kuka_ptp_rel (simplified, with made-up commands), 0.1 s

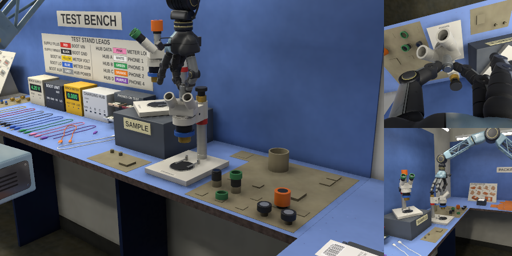R joints 3 41 7 77 -2 60 -67, 859 21 304, 3 4 -100, 35 94 5, 21, tips 0 -25 175, 30 102 174, 0 20 177, -30 102 174. Torso joints 624. Base. Camera -323 -855 599, 78 56 -29, 58 -82 -2

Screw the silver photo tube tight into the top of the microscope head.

PTP_REL {A1 -1.39, A2 -0.23, A3 -2.21, A4 0.39, A5 1.46, A6 -0.57, A7 8.68}
GRIP(6.1)
